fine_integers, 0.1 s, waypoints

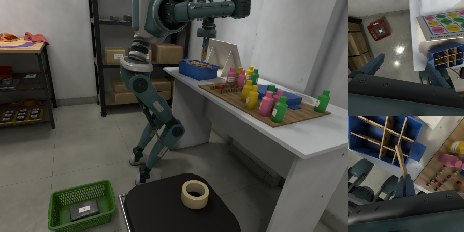R 322 -93 943, -1 0 -100, 78 -62 -1, 3. L 482 351 1108, 1 0 -100, -26 -97 0, 110. Base. Camera -321 -1284 1119, 33 84 -43, 94 -34 7
32248,-9252,94346,-28252,-13632,100,290,48235,35114,110831,31138,-4061,199,11000,0,0,0

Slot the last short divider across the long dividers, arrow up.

33195,35,94321,-30031,-8872,54,0,48231,35130,110807,31127,-4057,195,11000,-16,11,0
